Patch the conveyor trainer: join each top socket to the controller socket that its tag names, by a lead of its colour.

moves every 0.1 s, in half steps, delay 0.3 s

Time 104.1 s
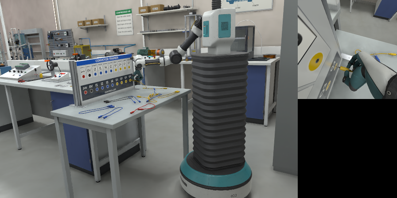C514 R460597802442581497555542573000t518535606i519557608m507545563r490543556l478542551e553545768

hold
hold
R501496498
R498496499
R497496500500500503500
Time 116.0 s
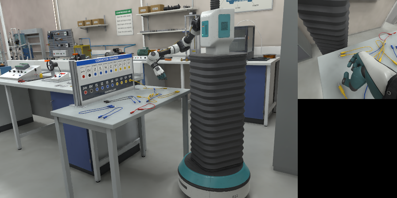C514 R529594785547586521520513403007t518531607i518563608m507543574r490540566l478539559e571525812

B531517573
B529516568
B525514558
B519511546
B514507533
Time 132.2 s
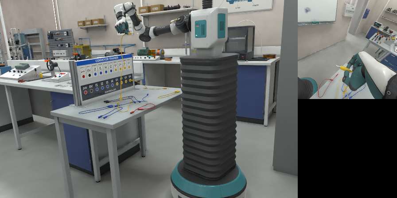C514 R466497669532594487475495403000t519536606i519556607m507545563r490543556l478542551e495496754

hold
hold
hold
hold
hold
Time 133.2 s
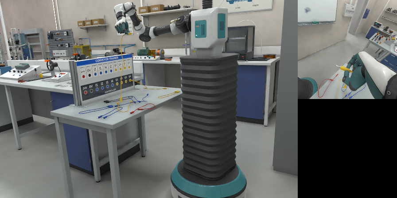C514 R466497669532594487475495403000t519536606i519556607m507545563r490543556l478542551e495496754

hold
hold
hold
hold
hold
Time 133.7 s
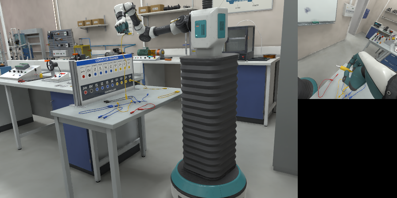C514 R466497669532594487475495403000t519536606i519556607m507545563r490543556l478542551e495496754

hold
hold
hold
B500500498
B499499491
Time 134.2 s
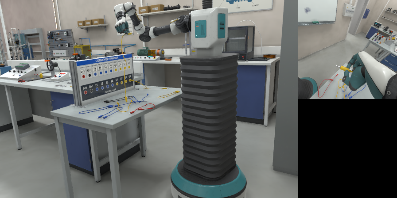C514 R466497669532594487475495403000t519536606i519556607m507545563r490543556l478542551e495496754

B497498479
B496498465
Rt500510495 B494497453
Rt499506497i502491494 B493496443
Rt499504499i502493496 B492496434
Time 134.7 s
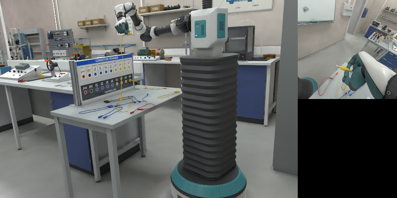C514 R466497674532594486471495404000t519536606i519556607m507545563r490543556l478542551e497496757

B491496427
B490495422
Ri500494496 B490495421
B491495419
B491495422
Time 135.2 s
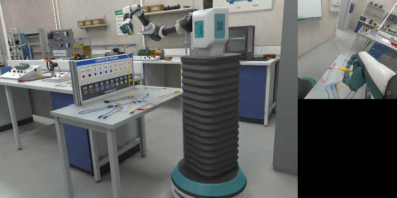C514 R470497709528594478451495413001t518534607i520556607m507545563r490543556l478542551e518496780

B491495425
B491496432
Rt500507497 B493497441
B494497452
B495497462
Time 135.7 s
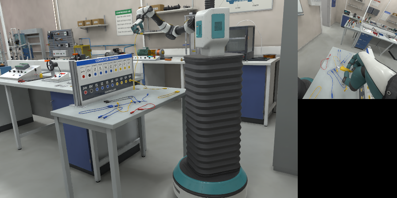C514 R486497748521594472428495430002t518534608i519556607m507545563r490543556l478542551e551496804

B497498474
B499500488
hold
hold
hold
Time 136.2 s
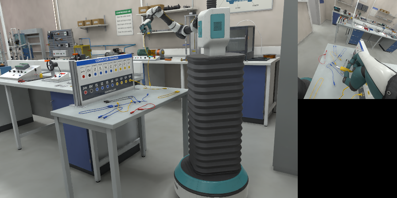C514 R498497766516594469419494441001t517534608i519556607m507545563r490543556l478542551e574496813

hold
hold
hold
Rt501507496i501495497
hold
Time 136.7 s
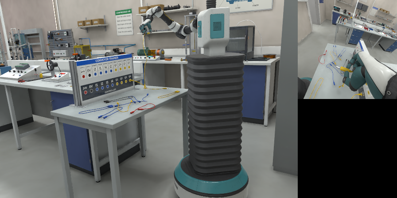C514 R497497766516594469419495441001t517534608i519556607m507545563r490543556l478542551e574496813

hold
hold
hold
hold
hold
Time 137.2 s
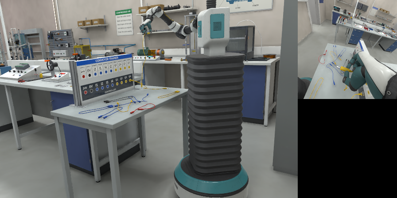C514 R498497766516594469419495441001t518534607i519556607m507545563r490543556l478542551e574496813

hold
hold
hold
hold
hold
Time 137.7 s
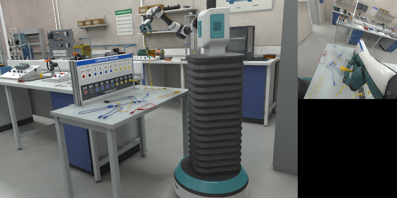C514 R498497766516594469419495441001t518534607i519556607m507545563r490543556l478542551e574496813

hold
hold
hold
hold
R511500506505504494500
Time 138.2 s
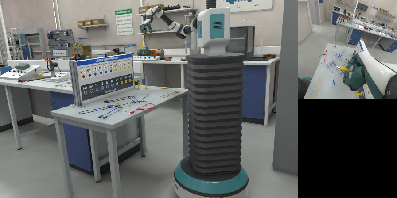C514 R498497766516594469419495441001t518534607i519556607m507545563r490543556l478542551e574496813

R520504516510508485500
R531514528514512473500
R538524533516514467500
R542536531516514461500
R542544521514512460500
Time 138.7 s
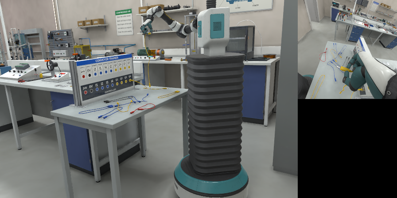C514 R500498768521594472417502444001t518534607i519556607m507545563r490543556l478542551e575494814

R541552510513512459500t502508496i501494497
R542558503513512459500t502509495i501493496
R542562495513512459500t502508496i501494497
R543562491511514460500t501506497i501495498
R541564487513516462500t500507497i501494497
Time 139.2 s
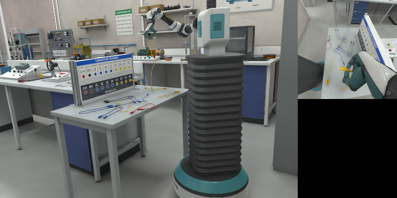C514 R510507774544587478417531454001t518534607i519556607m507545563r490543556l478542551e578493814

R540562486516518464500t500509496i501492496
R535562485519520467500t501510495i502491495
R533562485521524471500t501508496i502492496
R527562483523526475500t500507497i501493496
R521562484524530480500t500505498i501494497
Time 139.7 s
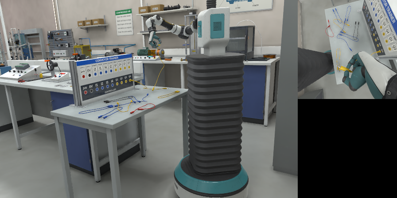C514 R521524773569569479428563471000t519535606i519556608m507545563r490543556l478542551e579497814

R514562486524532486500
R507560488526534493500
R500558487525536497500
R496558486524536502500
R489556488522536508500
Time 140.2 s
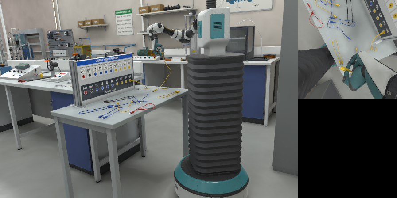C514 R527539770575561474437578500001t519535607i519556608m507545563r490543556l478542551e580506812

R486554489522536510500
R483548489520538514500
R482546491517538514500
R479544491515538517500
R478542492513538518500
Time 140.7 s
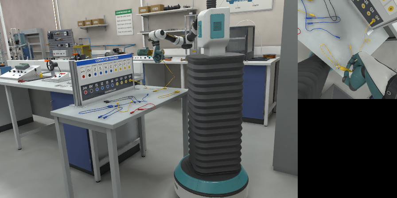C514 R525553767563569465439572533001t519535607i519556608m507545563r490543556l478542551e582518808

R478540492511538519500
R477538494511538519500
R474536494508538519500
R473532496508538519500t500506497i500494496
R471530497505540519500
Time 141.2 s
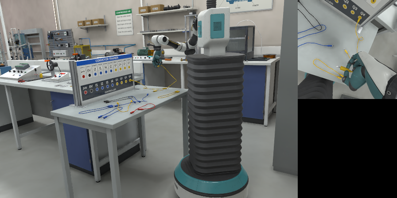C514 R519564765540580456445559559001t519535607i519556608m507545563r490543556l478542551e587531801

R470528499505540519500
R469526501505540519500
R469526501503538518500
R469524501503538518500
R468526502503540518500
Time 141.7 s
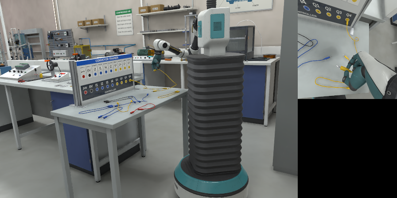C514 R511572765511587451459549577001t519535607i519556608m507545563r490543556l478542551e590545789

R468526502502542517500
R469526501502542517500
R466526501500542516500
R463526501502542514500
R461526504501542511500
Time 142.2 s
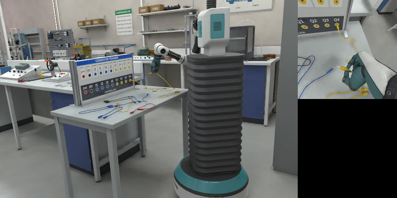C514 R502579766483587454480543588001t519535607i519556608m507545563r490543556l478542551e591556774

R459526506502544510500
R454526509502544507500
R452526512503544505500
R445526517505544504500
R442526520503544503500
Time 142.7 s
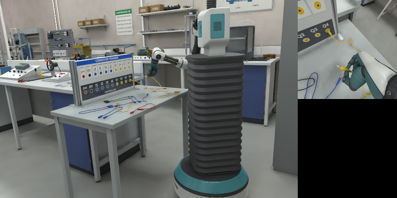C514 R493585768460584464507542591001t519535607i519556608m507545563r490543556l478542551e587561759

R434528524502544501500
R431528529500542500500t500507497i501492496
R428528532499540502500t501509496i502491495
R431524532496534502500t501510495i502490494
R443516529497522500500t501511494i503489493
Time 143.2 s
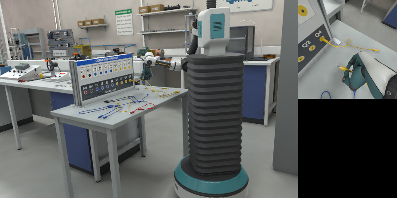C514 R478593773449584482538541583001t519535607i519556608m507545563r490543556l478542551e573561749

R456506529t501512493i503488492
R466502526502502501500
R470500525t500510495i502490493
R480498515t499506498i501493496
Rt499504498i501494496
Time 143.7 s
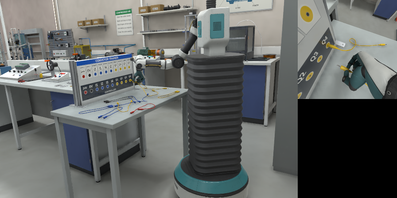C514 R463598781446584491553542574000t520536606i519556607m507545563r490543556l478542551e555552748

hold
hold
hold
hold
hold
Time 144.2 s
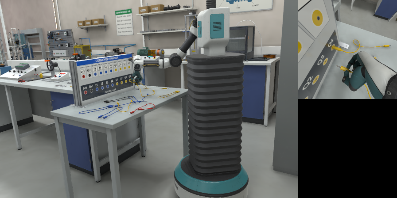C514 R460598784445583491553542574001t519535607i519556607m507545563r490543556l478542551e551549749

hold
R493494505
R484494513
R474492520
R474496520
R475494518
R482496513
R489494507
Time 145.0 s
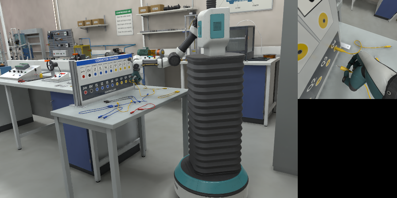C514 R457598786446583491553542574001t519535606i519556607m507545563r490543556l478542551e548547749

hold
hold
hold
hold
R500498500
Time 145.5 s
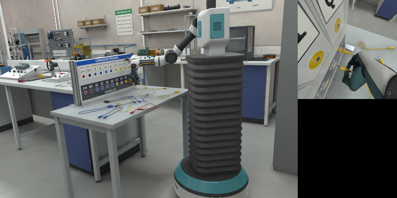C514 R452598789445583491553542574001t519535606i519556607m507545563r490543556l478542551e543542750

R496500502
R492498504
R493496505
R495494503
hold
R501496498
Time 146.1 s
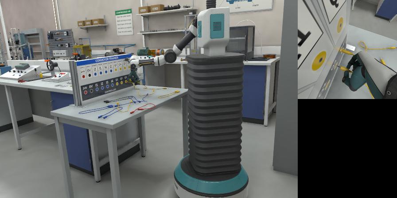C514 R451598790445583491553542574001t519535607i519556607m507545563r490543556l478542551e541541750

hold
hold
hold
R503494500
R502494501
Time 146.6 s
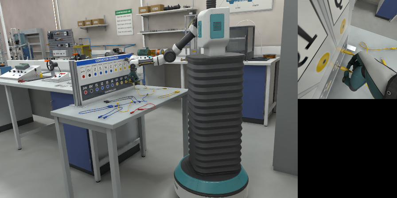C514 R451598790445583491553542574001t519535606i519556607m507545563r490543556l478542551e540540750

R500492503502502501500
R497492503503502505500t500506497i501495498
R496494502505504509500t500507497
R495496503507506511500t500508496i501493497
R492496504507506511500t501509496i502492496
R493494505507504508500t502511495i502490494
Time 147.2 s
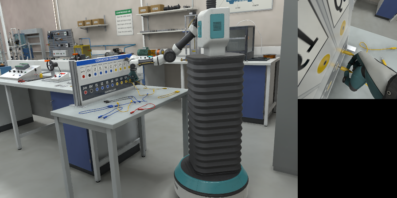C514 R450597791444583493553542574001t518535606i519556607m507545563r490543556l478542551e540540750

R495494503i502489493
Rt503513493i502488492
R497494503
hold
Rt503512494
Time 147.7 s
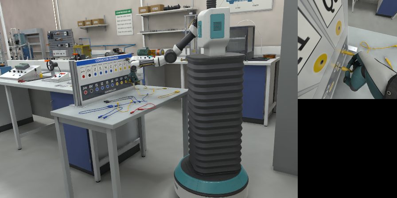C514 R449598791439579498553542574000t516536606i518556608m507545563r490543556l478542551e541541749

hold
hold
hold
hold
R499492504t504519489i502481487m500500501
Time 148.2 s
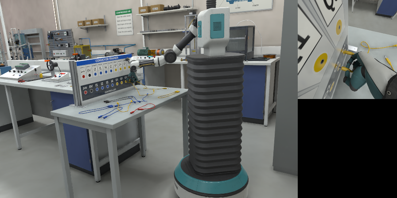C514 R449598791439579498553542573000t516536606i521557609m507545563r490543556l478542551e541541749

R496492505t505526482i504475480
R496492505t506526481i505475479
R495494503t507527481
R496496505m500500499
R496496505
hold
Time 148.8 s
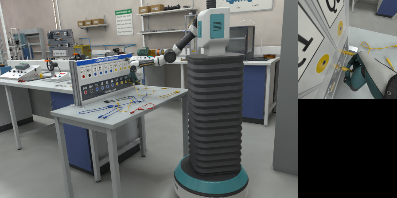C514 R448598792439579498553542574000t515537606i518556609m507545563r490543556l478542551e541540749

R496496505
hold
hold
hold
hold
